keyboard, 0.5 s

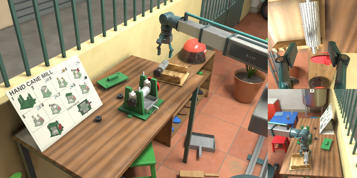R 190 745 1524, 0 100 0, -87 0 49, 63. Camera 883, 0 55 84, 100 0 0

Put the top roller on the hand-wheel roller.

> d1 f3 w2 q1
